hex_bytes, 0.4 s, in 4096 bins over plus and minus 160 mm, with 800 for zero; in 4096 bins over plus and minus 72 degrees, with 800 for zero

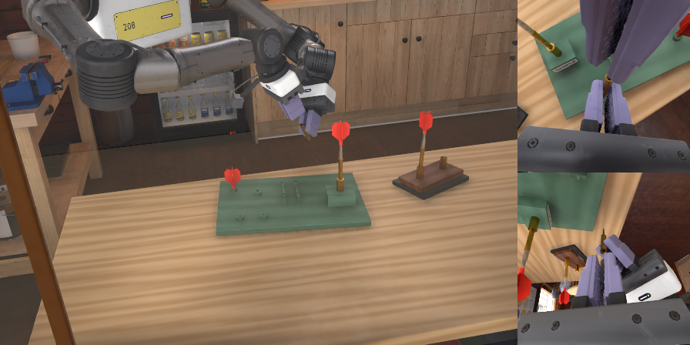R 53 430 1131, 39 90 19, -43 0 90, 7. L 85 488 1155, -21 70 -69, -83 25 51, 7. Base. Camera 620, -3 46 89, 100 6 0

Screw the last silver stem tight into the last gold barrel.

8017FA8D37FF7FF820ED6800800800800800800FF0800800800
